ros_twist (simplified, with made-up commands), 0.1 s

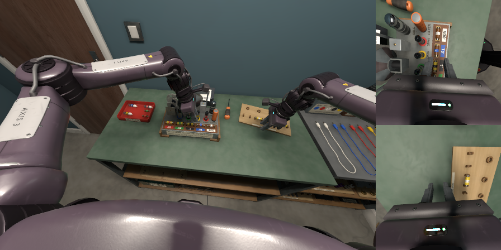R 559 -339 88, 14 14 -98, 97 -19 11, 25. L 529 13 150, 2 -34 -94, -100 -1 -2, 27. Base. Camera 131 6 610, 60 7 -80, 11 -99 0

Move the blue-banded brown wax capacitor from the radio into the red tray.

right_twist: {linear: {x: 0.099, y: -0.222, z: -0.017}, angular: {x: 0.04, y: -0.12, z: -0.10}}
right_gripper: {position: 0.025}
left_twist: {linear: {x: 0.014, y: -0.082, z: -0.032}, angular: {x: 0.00, y: 0.00, z: 0.00}}
left_gripper: {position: 0.027}
cmd_vel: {linear: {x: 0.000, y: 0.000}, angular: {z: 0.00}}
